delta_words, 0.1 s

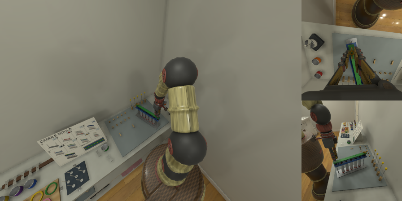R 69 812 522, 0 100 0, -71 0 -71, 16. Base. Camera 1057, 0 76 65, 100 0 0

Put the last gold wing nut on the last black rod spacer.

R right 4 down 9 near 4 close 6 B500500500
